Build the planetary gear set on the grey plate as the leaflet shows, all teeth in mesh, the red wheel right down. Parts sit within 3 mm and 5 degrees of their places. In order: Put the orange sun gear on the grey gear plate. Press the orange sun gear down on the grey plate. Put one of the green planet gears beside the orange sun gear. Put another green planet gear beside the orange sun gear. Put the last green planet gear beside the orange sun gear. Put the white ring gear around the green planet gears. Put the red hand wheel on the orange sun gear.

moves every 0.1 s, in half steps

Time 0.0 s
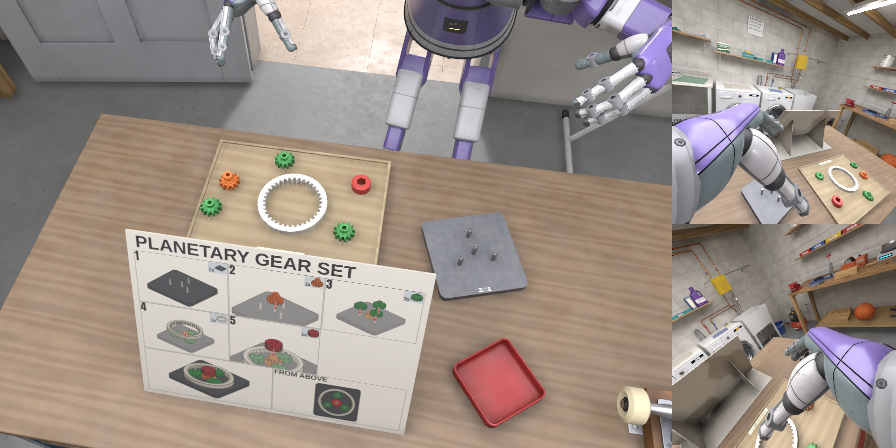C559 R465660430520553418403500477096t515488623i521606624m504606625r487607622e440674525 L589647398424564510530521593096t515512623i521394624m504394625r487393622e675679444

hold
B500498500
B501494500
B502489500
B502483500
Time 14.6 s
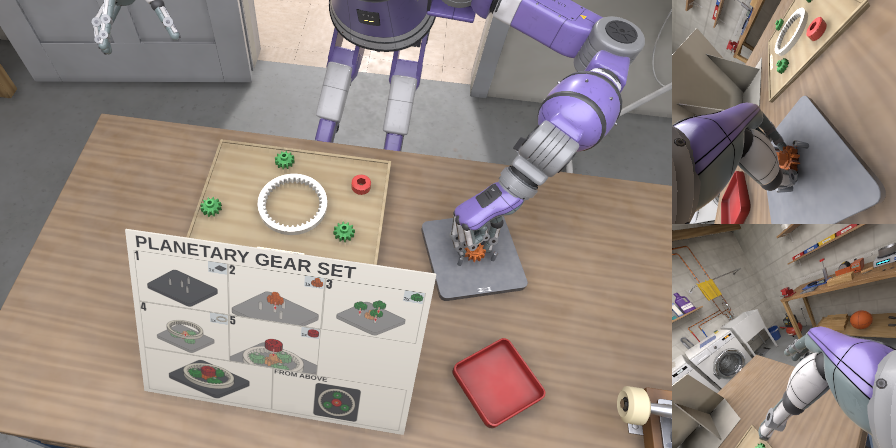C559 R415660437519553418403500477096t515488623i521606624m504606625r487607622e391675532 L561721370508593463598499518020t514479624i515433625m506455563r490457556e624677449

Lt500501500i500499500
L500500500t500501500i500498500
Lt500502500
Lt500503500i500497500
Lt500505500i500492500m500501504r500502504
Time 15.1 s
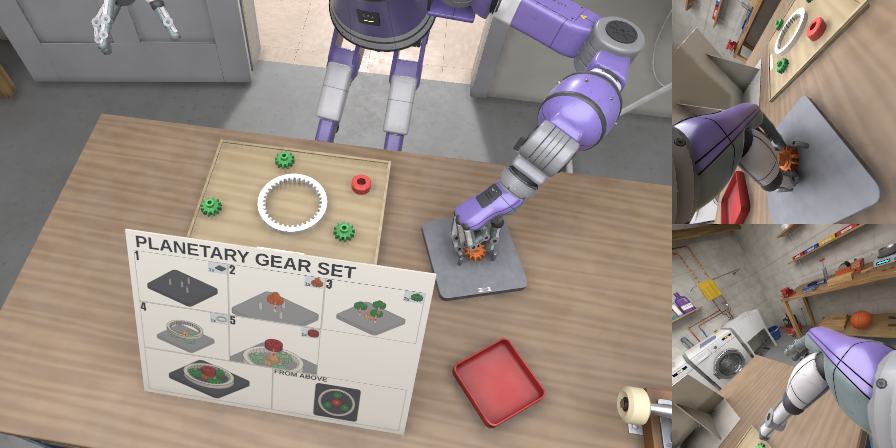C559 R415660437519553418403500477096t515488623i521606624m504606625r487607622e391675532 L561721370508593463598498518024t514482624i514430625m506455563r490457556e624677449

Lt501503500i501491500m500501506r500503506
Lt501500500i501492499m500500506r500503507
L500496500t501500500i501494499m500500506r500501506
L500482500t501506500i501489499m500500506r500500504
L498464501t500509500i500491500r500500503
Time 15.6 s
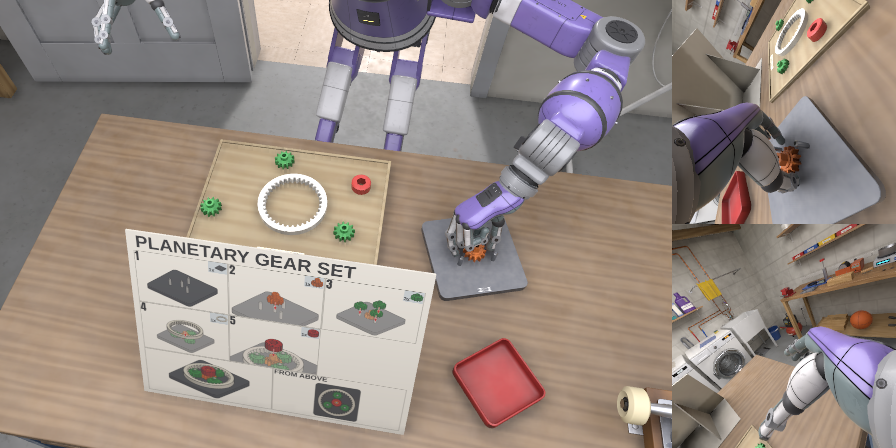C559 R415660437519553418403500477096t515488623i521606624m504606625r487607622e391675532 L561719370508593463598498518033t515485624i516418625m506456572r490460564e624677449

L488450502500502500500i499495501
L470446506500504500500t500504500i499500501
L435456513500510500500
L401466520500516500500
L379482523498522501500e454500450
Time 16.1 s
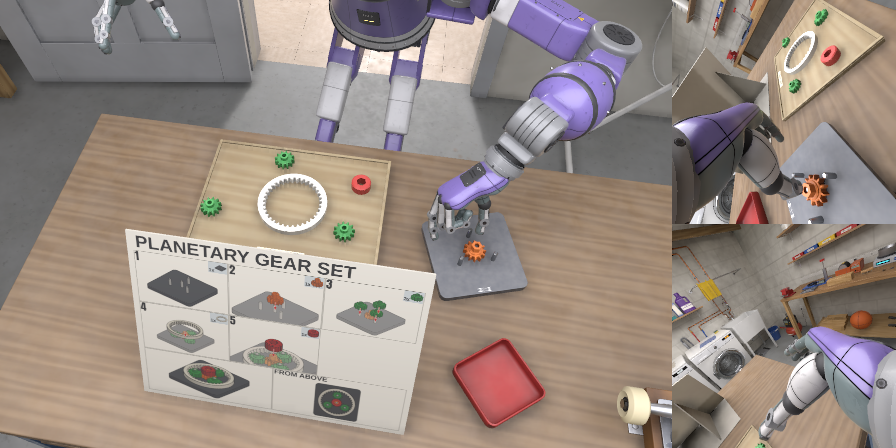C559 R415660437519553418403500477096t515488623i521606624m504606625r487607622e391674532 L549708372506593463599498511043t515493624i515414625m506456574r490460566e619676443

L369494524499524503500
L367504525499524503500
L368514527499524503500
L378522526498522501500
L391524521498518501500e432514461
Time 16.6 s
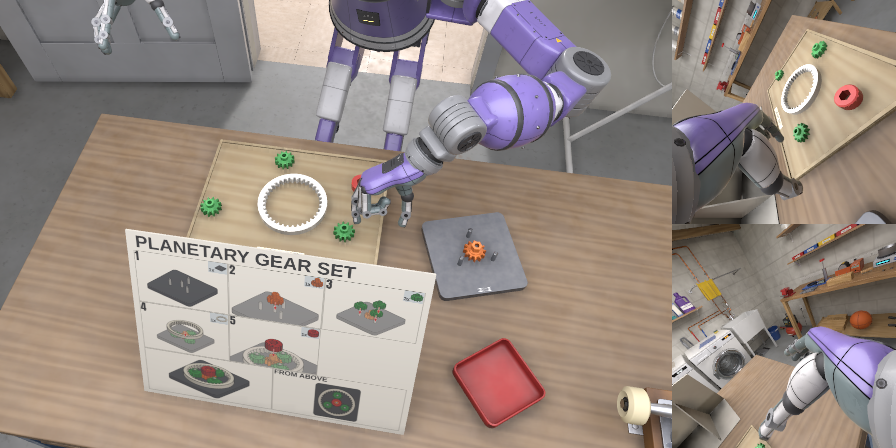C559 R415660437519553418403500477096t515488623i521606624m504606625r487607622e391674532 L515709378497592461600499490043t515493624i515414625m506456574r490460566e602679429

L417522517501512502500e446506471
L446516509501506502500
L475510506
hold
hold
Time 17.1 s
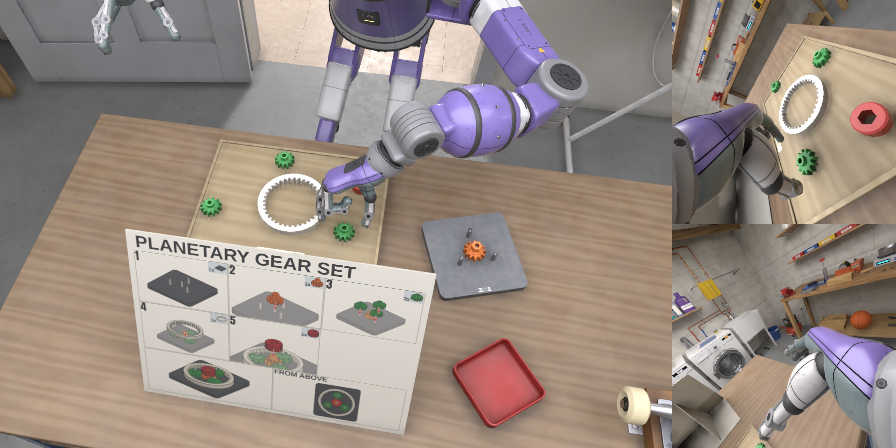C559 R415660437519553418403500477096t515488623i521606624m504606625r487607622e391675532 L502713381494592462599500485043t515493624i515414625m506456574r490460566e594680425

hold
L500514500500502500500t500496500i500503500
L500528500t500495500i500504500
L502536499t500495500i500504500
L502532499t500496500i500505500
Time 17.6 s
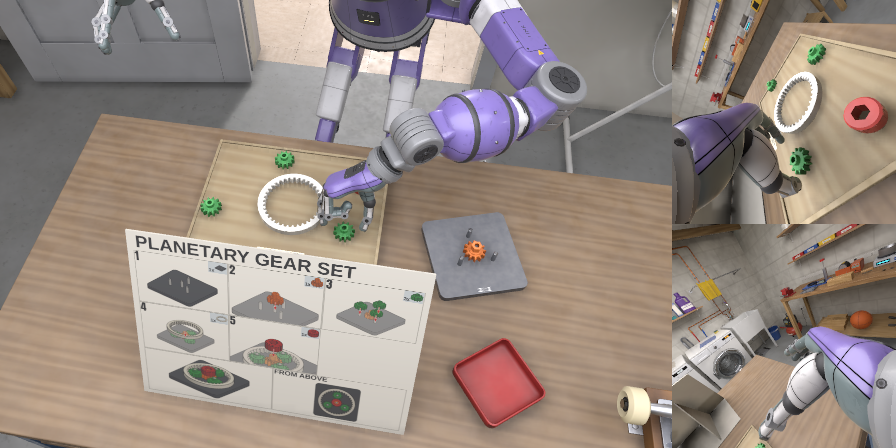C559 R415660437519553418403500477096t515488623i521606624m504606625r487607622e391675532 L502718381494592462599500484037t515489624i515417625m506456574r490460566e594682425

L500526500t500497500i500505500
L500520500t500497500i500505500
L500514500t500497500i500505500
L500510500t500496500i500505500
Lt500496500i500505500
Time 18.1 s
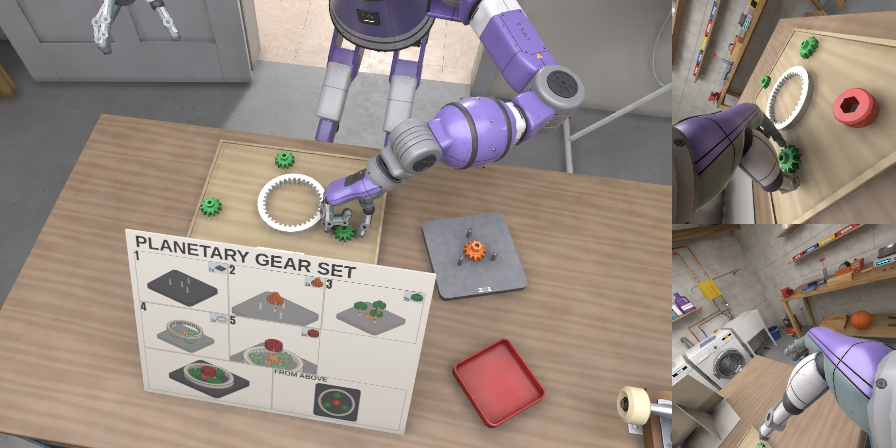C559 R415660437519553418403500477096t515488623i521606624m504606625r487607622e391675532 L502722381494592462599500484029t515484624i515425626m506456574r490460566e594684426

Lt500496500i500506500
L500500500t500496500i500506500
Lt500496500i500506500
Lt500496500i500506500
Lt500497500i500504499
